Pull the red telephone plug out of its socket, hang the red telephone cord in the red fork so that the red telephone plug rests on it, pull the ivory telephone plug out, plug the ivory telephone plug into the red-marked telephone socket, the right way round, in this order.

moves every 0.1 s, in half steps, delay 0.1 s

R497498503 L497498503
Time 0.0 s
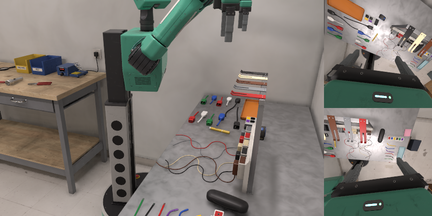C522 R556529467500600500489500401110e548488558 L604537594500600501489501401110e571497680

B499498495
B495494483
B490489467
B484485452
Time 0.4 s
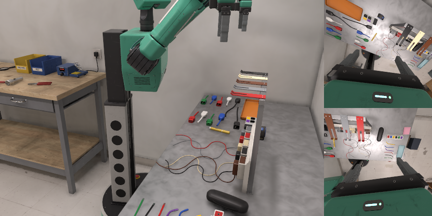C522 R550528464500600500486500401110e546488556 L602537589499600500485500401110e571497677

B481481440
B478479433
B478478430
B478479433
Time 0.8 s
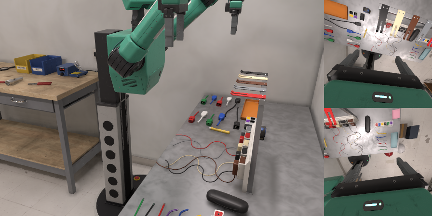C522 R510529445500600500468500405110e525488538 L583536559500600501468501405110e570497654

B481481440
B485485451
B489489464
B494494482
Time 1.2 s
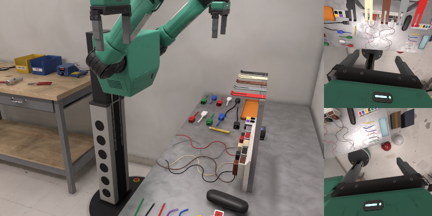C522 R471529435501600500453500412110e501488524 L562536535500600501453501412110e565497630

hold
hold
hold
hold
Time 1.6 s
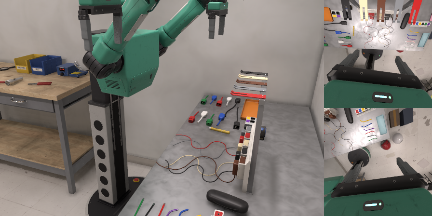C522 R468529435500600500451500413110e496488522 L561537534500600501451501413110e564497626

hold
hold
hold
hold
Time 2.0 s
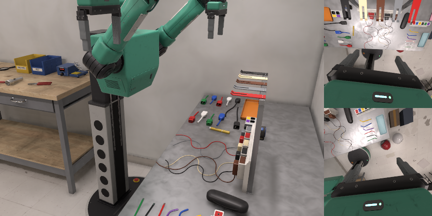C522 R467529434500600500451500413110e496488522 L560536533500600501451501413110e564497625

hold
hold
L500508503499500496500
L503520503496498493494
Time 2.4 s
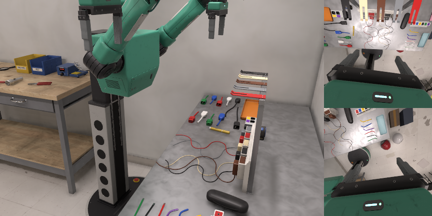C522 R468529435500600500451500413110e496488522 L561537533500600501451501413110e564497625

L511542505493498487500
L517562508491496483488
L524582509488496478500e515504522
L527596507487494473493e512504522
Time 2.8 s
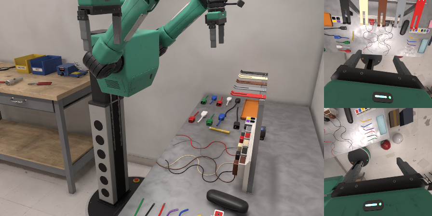C522 R468529435500600500451500413110e496488522 L563548534511599496453501412097e566498629

L526602508485494472500e510506515
L526606508487496473493e510510507
L526604511488496475500
L524604509487496476492
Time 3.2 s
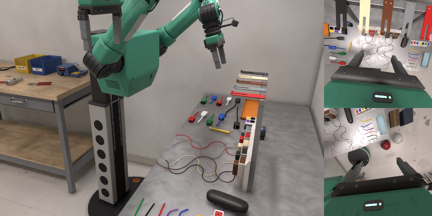C522 R468529435500600500451500413110e496489522 L570570535530594487457502410083e568498632

L523604511488496478500
L521604512491496480494e505516472
L520606511491496483500e503520462
L519604510491496483494
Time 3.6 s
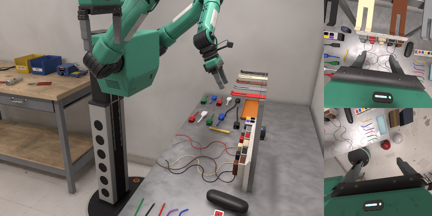C522 R468529435500600500451500413110e496488522 L575593537545587482460501408069e570502629

L520604511491498483500
L521604512493498485496
L524606512494498489500e540580467
L524606512496498490500e559608482
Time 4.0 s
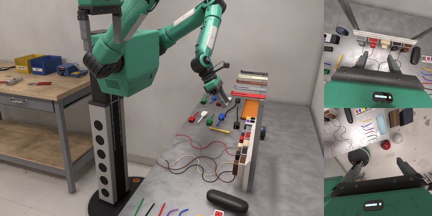C522 R468529435500600500451500413110e496488522 L580615538555581478462501408059e572509620

L526604511496498493500e565628496
L527604509496498493497e561632506
L528604508e553634515
L528602508e541632518
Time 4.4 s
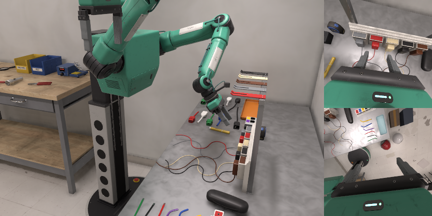C522 R468529435500600500451500413110e496488522 L585638540559577477463500407056e584534618

L526590508e529612519
L521572507e516584512
L514548505499500499500e509556508
L510530504e506536508
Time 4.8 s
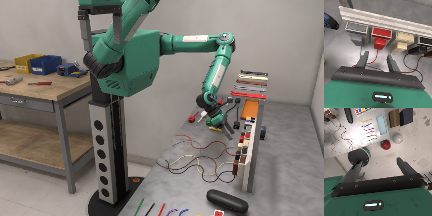C522 R468529435500600500451500413110e496488522 L591656541559577477463500407056e591557621

L503512503e503524506
Le500512500
hold
hold
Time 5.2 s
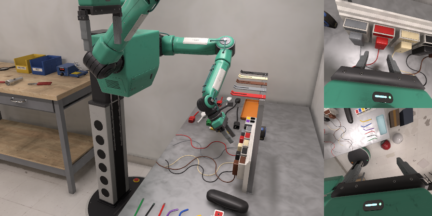C522 R468529435500600500451500413110e496488522 L591659541560577476463500407056e591562622

hold
hold
hold
L499496504
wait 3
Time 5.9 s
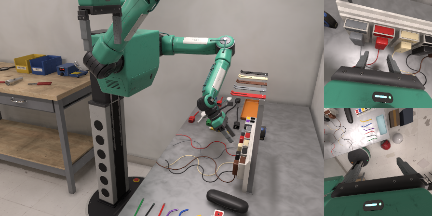C522 R468529435500600500451500413110e496488522 L591658541560577476463500407056e591562622

L507502498
L517508491
L529514484
L538516481e496514487
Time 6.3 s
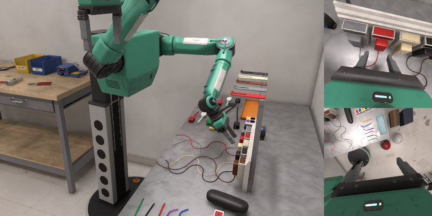C522 R468529435500600500451500413110e496488522 L594660540560577476463500407056e591563622

L535512484
L524506490
L511500497
hold
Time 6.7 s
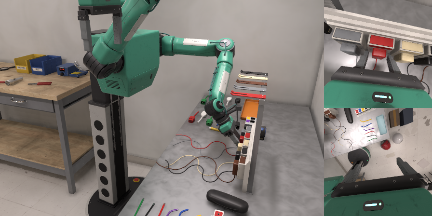C522 R468529435500600500451500413110e496488522 L600662536560577476463500407056e591565621

hold
L499498504500500500460
L500500503500500500460
L499498501500500500460
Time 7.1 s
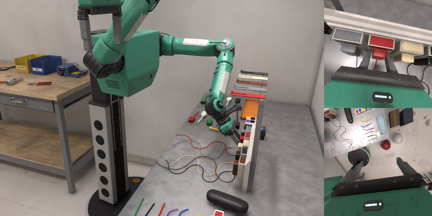C522 R468529435500600500451500413110e496488522 L600662536560577476463500407035e591565621

L499498501500500500490
L499498501500500500490
L499498501500500500490
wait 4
L492498506
L480498509
L468498513
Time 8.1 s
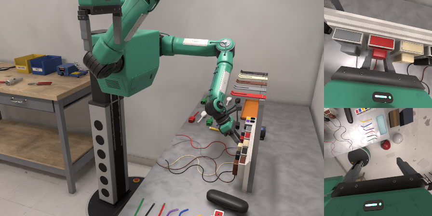C522 R468529435500600500451500413110e496488522 L600662536560577476463500407034e591565621

L455498518e500500494
L441494524e496494496
L438488521e499494496
L437468508e494486486
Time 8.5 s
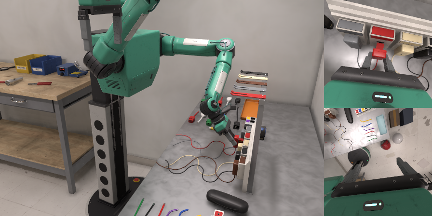C522 R468529435500600500451500413110e496488522 L593662539560577476463500407034e591564621

L436446494e491472480
L447424474e487458473
L461410460e482454469
L469400451e481448471
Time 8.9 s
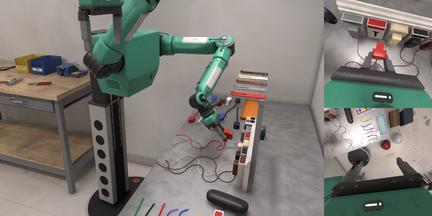C522 R468529435500600500451500413110e496489522 L580652538559577476463500407034e589559617

L471404450e478448471
L472402451e477448472
L471400450e475450474
L471404452e473456471
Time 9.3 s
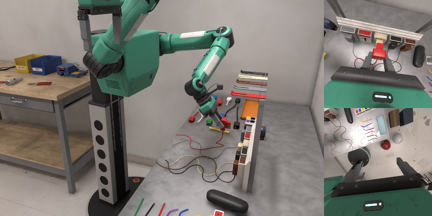C522 R468529435500600500451500413110e496488522 L574631527560577477463500407034e585547611

L469402451e471456472
L469402451e470460471
L471402452e468460472
L472402451e465460472
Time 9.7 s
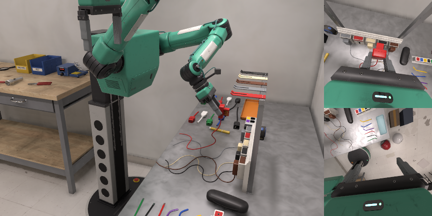C522 R468529435500600500451500413110e496488522 L568611516560577477463500407034e579537605

L472402451e464464471
L471402452e460464470
L472402451e458464471
L479402449e456468468
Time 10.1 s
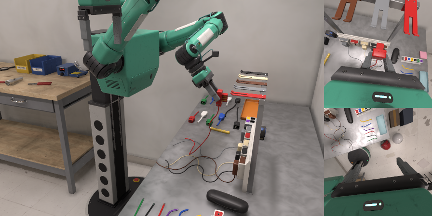C522 R468529435500600500451500413110e496488522 L562591505560577477463500407034e571528599

L489406448
L498420453
L502434460
L504454473
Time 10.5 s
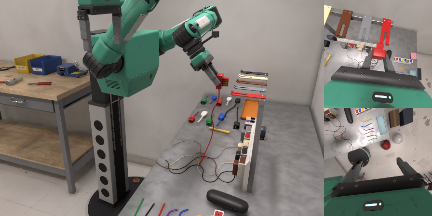C522 R468529435500600500451500413110e496488522 L559572494560577477463501407034e562523593

L504470484
L501484496
hold
hold
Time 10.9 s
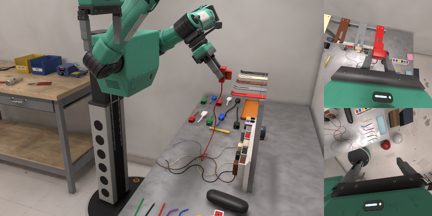C522 R468529435500600500451500413110e496488522 L560565489560577477463500407034e558522590

hold
hold
hold
hold
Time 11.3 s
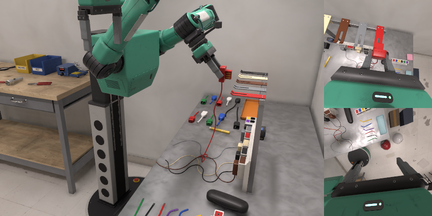C522 R468529435500600500451500413110e496488522 L560565489560577477463500407034e558521590

hold
L504506501
L511514500
L520526497
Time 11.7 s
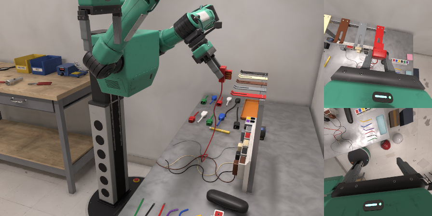C522 R468529435500600500451500413110e496488522 L560566489560577477463500407034e558522590

L527532495e507518496
L535526492
L538514489
L538506489
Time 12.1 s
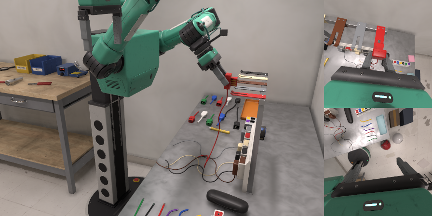C522 R468529435500600500451500413110e496488522 L566572487560577477463500407034e560525589

L538502489
L535504489
L527508492
L514510497
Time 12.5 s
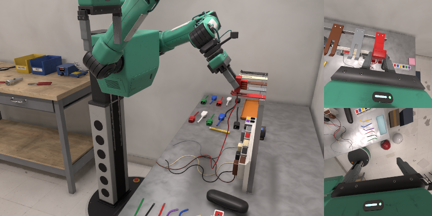C522 R468529435500600500451500413110e496488522 L574573484560577477463500407034e561529588

L504510501
hold
L499500504
hold
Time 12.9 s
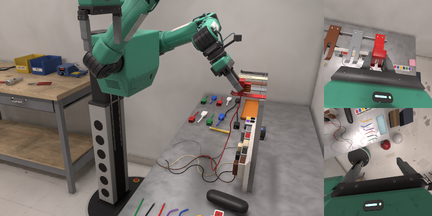C522 R468529435500600500451500413110e496488522 L576575483560577476463500407034e561530588

hold
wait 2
L499502504500500500522
hold
hold
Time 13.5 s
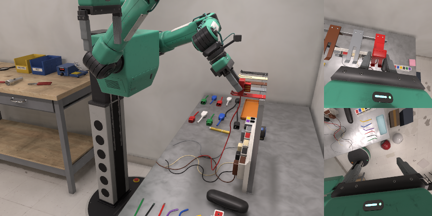C522 R468529435500600500451500413110e496488522 L576576483560577476463500407051e561530588

hold
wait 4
L499496504
hold
hold
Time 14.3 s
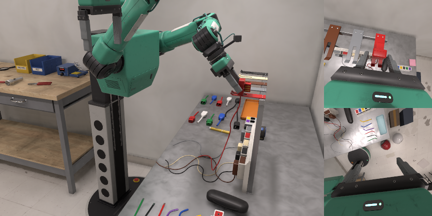C522 R468529435500600500451500413110e496488522 L576576483560577476463500407056e561530588

hold
L490498507
L478496512e496492501
L459494519e494484503
L444494527e496484504
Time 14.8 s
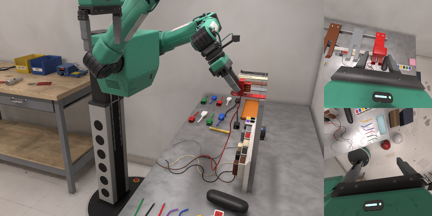C522 R468529435500600500451500413110e496488522 L574575484560577476463500407056e561529588

L431502537e500488506
L433518544e506492511
L464550546e519510512
L498578545e531528516
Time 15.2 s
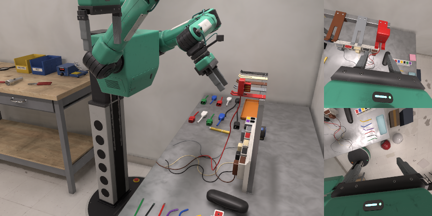C522 R468529435500600500451500413110e496488522 L561577490560576476463500407056e561526591

L518596545e539540518
L524596545e539544518
L522596543e536544518
L521596545e531544516
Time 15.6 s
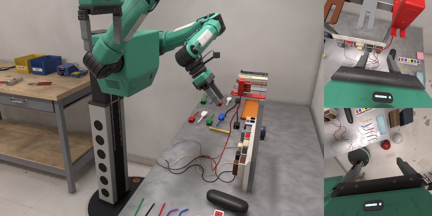C522 R468529435500600500451500413110e496488522 L563595499560576476463500407056e569532595

L522596543e532544519
L525596543e529548516
L526594542e527552515
L528594540e526552516
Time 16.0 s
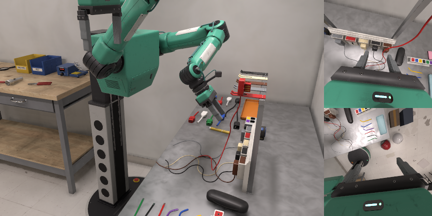C522 R468529435500600500451500413110e496488522 L568616508560576476463500407056e575541599

L531594540e523550517
L532594539e522552518
L535594539e519556515
L535590536e517556517
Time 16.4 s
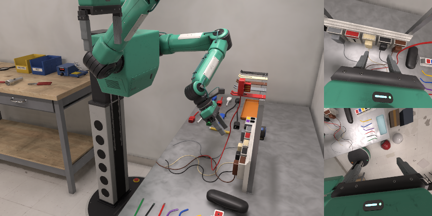C522 R468529435500600500451500413110e496488522 L575637516560577476463500407056e580552602

L532576530e514546517
L526562525
L516542518
L510526513
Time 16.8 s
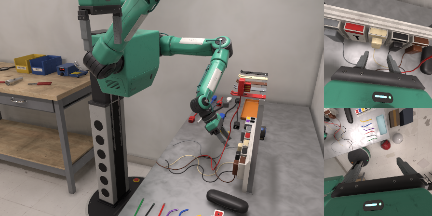C522 R468529435500600500451500413110e496489522 L582654522560577476463500407056e583561606

L506510508
hold
hold
hold
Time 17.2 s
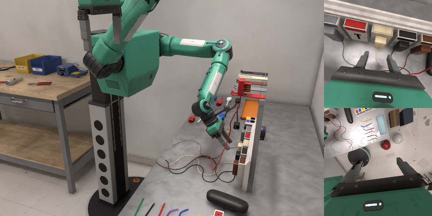C522 R468529435500600500451500413110e496488522 L583657523560577476463500407056e584564607

hold
hold
L500498500
hold
L499498501
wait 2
L507502498
L520510494
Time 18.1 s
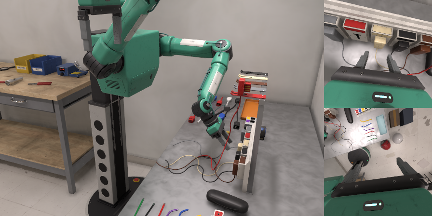C522 R468529435500600500451500413110e496489522 L583657523560577476463500407056e584564606

L535518489e499514499
L546520486e497518494
L539514488e499514499
L527508492e499512499
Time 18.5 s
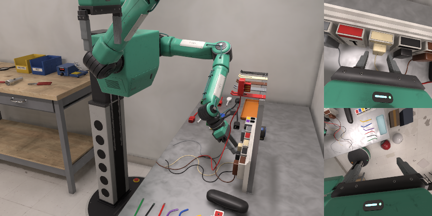C522 R468529435500600500451500413110e496488522 L591661520560577477463500407056e584566606

L514500497
hold
hold
L500496503500500500460
L500498503500500500460
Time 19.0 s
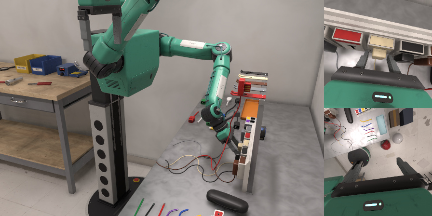C522 R468529435500600500451500413110e496488522 L594662519560577476463500407056e584568606

L500498503500500500460
L500498503500500500465
hold
hold
hold
